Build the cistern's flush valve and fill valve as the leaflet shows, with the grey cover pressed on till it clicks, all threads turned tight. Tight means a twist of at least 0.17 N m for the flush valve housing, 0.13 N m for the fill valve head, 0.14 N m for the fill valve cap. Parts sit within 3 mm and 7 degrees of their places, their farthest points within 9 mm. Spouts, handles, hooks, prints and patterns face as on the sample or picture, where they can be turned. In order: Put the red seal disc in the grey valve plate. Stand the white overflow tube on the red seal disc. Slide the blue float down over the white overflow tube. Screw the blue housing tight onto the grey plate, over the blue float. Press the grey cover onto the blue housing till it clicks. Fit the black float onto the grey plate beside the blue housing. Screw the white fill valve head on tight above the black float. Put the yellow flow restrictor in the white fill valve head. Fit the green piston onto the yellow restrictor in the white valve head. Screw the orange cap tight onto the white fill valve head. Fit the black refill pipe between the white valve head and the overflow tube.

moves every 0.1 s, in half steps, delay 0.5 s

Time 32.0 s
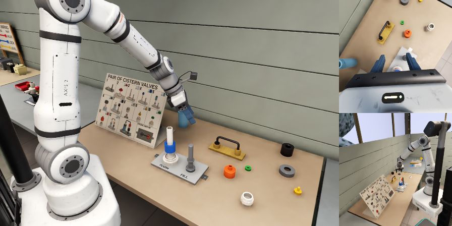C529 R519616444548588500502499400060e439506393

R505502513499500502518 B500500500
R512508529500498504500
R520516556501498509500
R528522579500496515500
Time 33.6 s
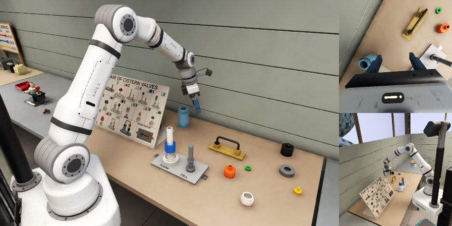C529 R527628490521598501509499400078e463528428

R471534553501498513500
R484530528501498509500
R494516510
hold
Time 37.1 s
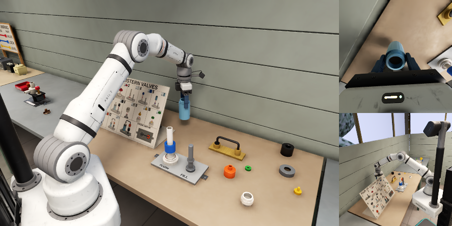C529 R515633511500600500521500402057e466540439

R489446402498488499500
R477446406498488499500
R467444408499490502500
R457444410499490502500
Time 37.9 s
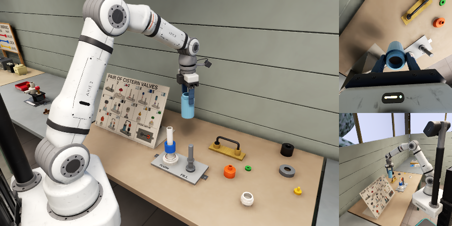C529 R514609471500600500536500407057e454514409

R455514442499488502500
R473530467497492501500
R488530486498494499500
R497520497
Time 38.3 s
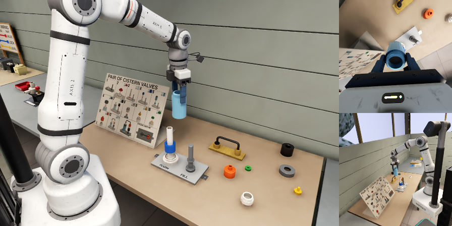C529 R502600453500600500543500410057e440506393

hold
hold
hold
R500512500
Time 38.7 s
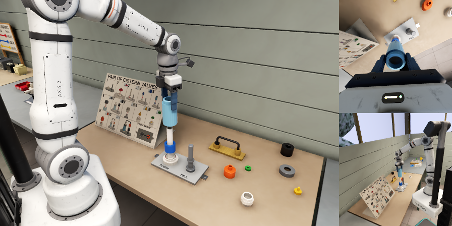C529 R496604445500600499549499413057e434504387

R498526499
R498546499
R499560502
R499570502
R502570501
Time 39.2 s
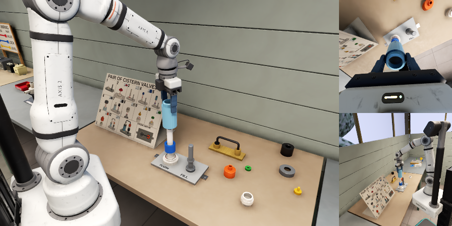C529 R496605445500600499549499413057e435504388

R501560498
R500548500
R498544499
R500550500
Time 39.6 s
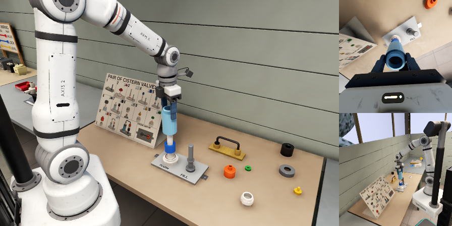C529 R495616445500600499549499413057e439506392

R500556500
R500558500
R500552500
R500544500
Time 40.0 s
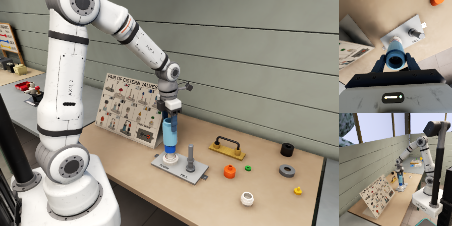C529 R495628444500600499549499413057e445508397

R500530500
R498518499
R500508500
hold
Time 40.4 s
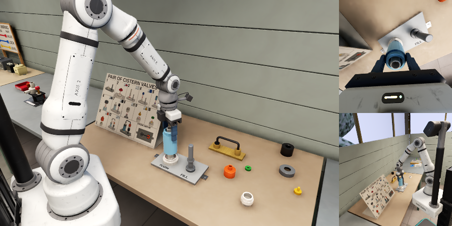C529 R495640444500600499549499413057e451511403

hold
R502502501500528500500
R503502499500558500500
R503502499500586500500
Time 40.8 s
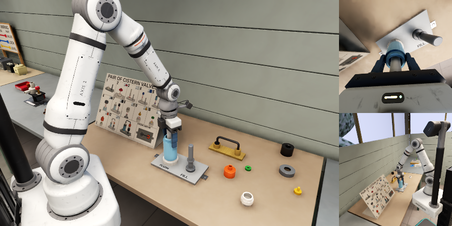C529 R495645444500600499549499413057e453513405

R503502499500604500500
R501502498500612500500
R501502498500614500500
R501502498500614500500
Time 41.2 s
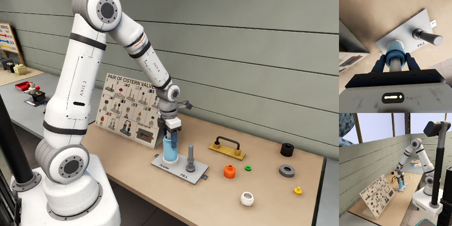C529 R495645444500600499538499407057e454513405

R501502498500614500500
R501502498500616500500
R501502498500616500500
R501502498500614500500
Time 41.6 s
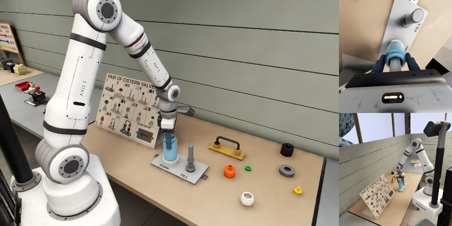C529 R495646444500600499466499406057e454513405

R499502497500614500500
R499502497500616500500
R499502497500616500500
R499502497500614500500
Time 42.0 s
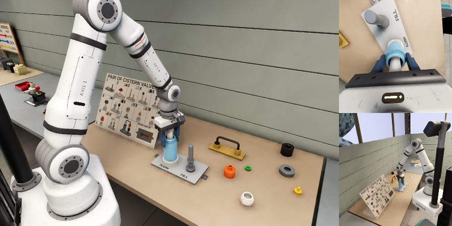C529 R495646444500600499408499461057e454513406

R498502499500614500500
R498502499500614500500
R498502499500614500500
R498502499500616500500
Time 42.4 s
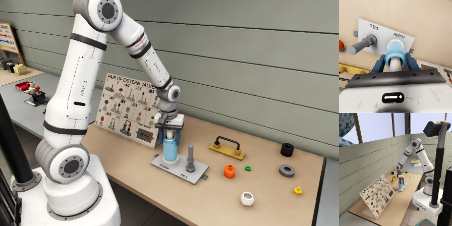C529 R495646444499600499409500541057e454513406

R498502499500616500500
R500502500500614500500
R500500500500614500500
R500500500500616500500
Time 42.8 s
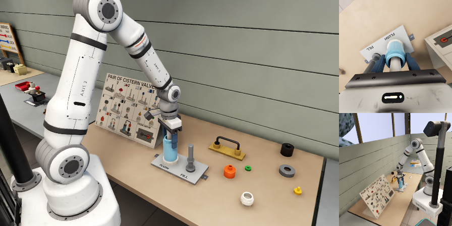C529 R495646444499600500467500595057e454513406

R500500500500614500500
R500500500500612500500
R500500500500614500500
R500500500500614500500
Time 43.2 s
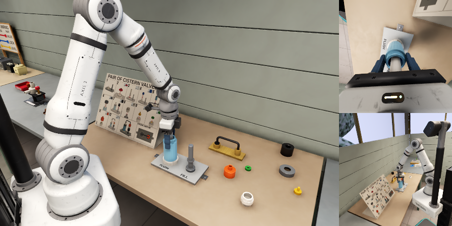C529 R495646444499600500547500588057e454513406

R502500501499610502500
R502500501499590502500
R502500501500566500513
R502500501500536500500
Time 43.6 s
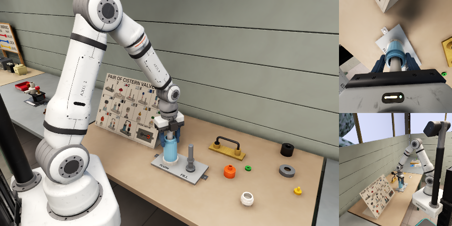C529 R495646444500600500597500525057e454513406

hold
R500500500
hold
R498500499500500500500
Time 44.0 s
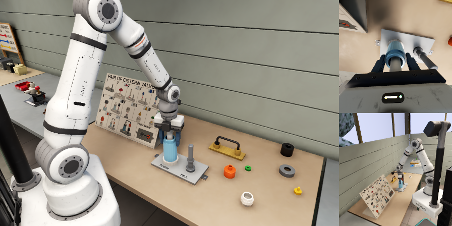C529 R495646444500600500590500455057e454513406

R500500500
hold
hold
hold
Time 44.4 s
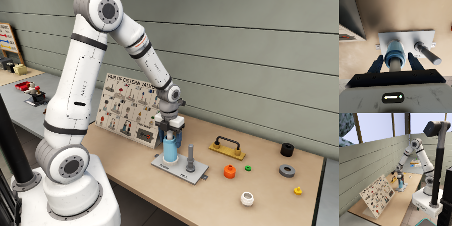C529 R495646444500600500584500446070e454513406

R500500500500474500500
R500500500500446500500
R500500500500420500500
R500500500500404500500
R500500500500396500500
R500500500500394500500
R500500500500392500500
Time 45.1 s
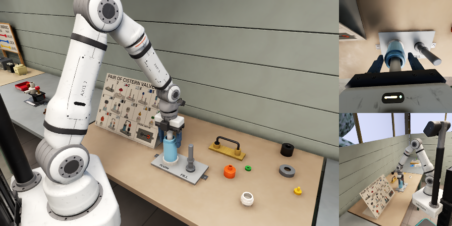C529 R495646444500600500590500457070e454513406

R498498499500392500500
R498498499500394500500
R500500500500394500500
R500500500500394500500
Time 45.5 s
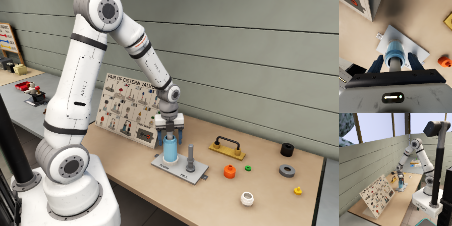C529 R495646444500600500597500525070e454513406

R500500500500394500500
R500500500500394500500
R501500498500394500500
R500500500500394500500
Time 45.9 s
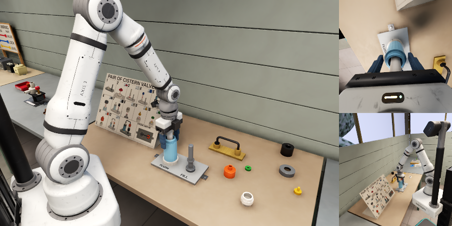C529 R495646444500600500552500585070e454513406

R500498500500392500500
R500500500500392500500
R500500500500394500500
R500500500500394500500
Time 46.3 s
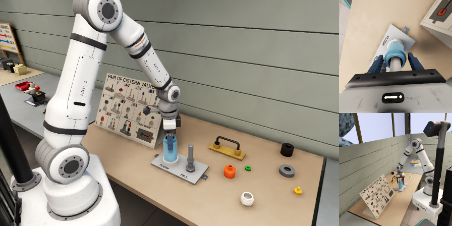C529 R495646444500600500478500597070e454513406

R500498500500394500500
R501500498501394498500
R501500498501396498500
R498500499500414500500
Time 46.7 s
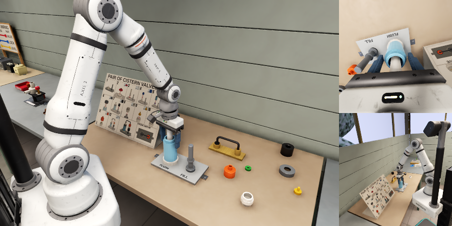C529 R495646444499600500416499554070e454513406

R499500502500438500483
R500500500500466500500
hold
hold
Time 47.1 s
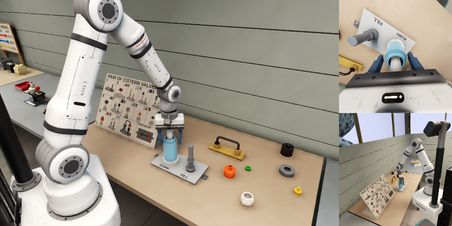C529 R495646444499600500402499480070e454513405

hold
hold
R500500500500504500500
R500500500500526500500
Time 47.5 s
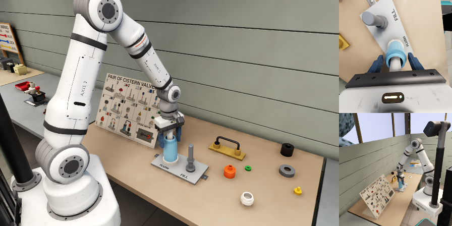C529 R495646444499600500417499444062e454513405

R500500500500554500500
R500500500500580500500
R500500500500598500500
R500500500500606500500
R500500500500606500500
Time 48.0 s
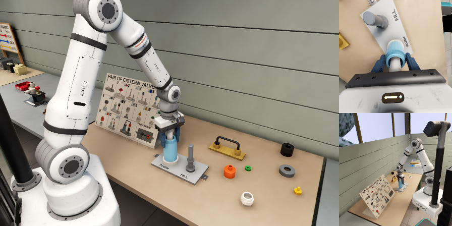C529 R495646444499600500415499447057e454513405

R500500500500606500500
R500500500500608500500
R502500501500608500500
R502500501499608502500
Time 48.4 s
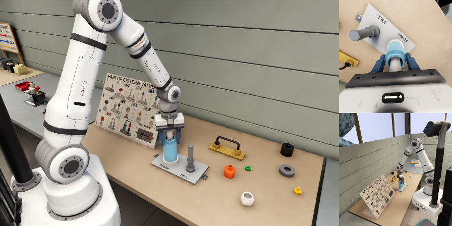C529 R495646444500600500400500505057e454513405

R502500501499608502500
R502500501500608500500
R503500499500608500500
R503500499500608500500
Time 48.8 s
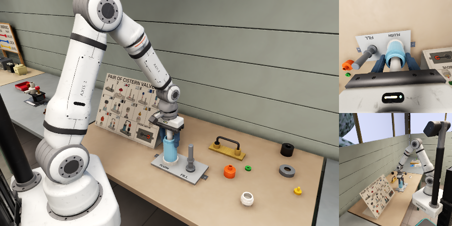C529 R495646444500600500432500574057e454513406

R503500499500608500500
R501500498500608500500
R501500498500606500500
R501500498500606500500
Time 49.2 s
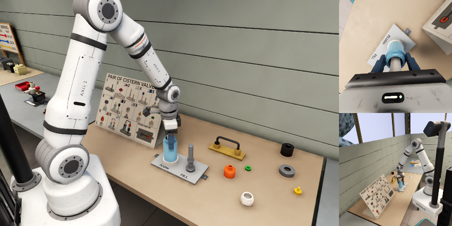C529 R495646444500600500504500600057e454513406

R501500498500608500500
R501500498500606500500
R501500498500586500500
R501500498500564500500
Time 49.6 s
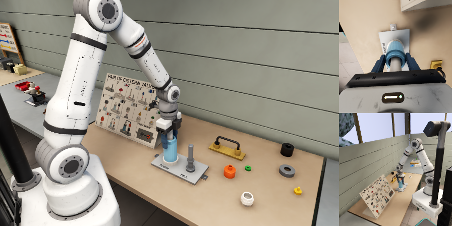C529 R495646444500600500573500568057e454513406

R501500498500544500500
hold
hold
R500500500500506500513
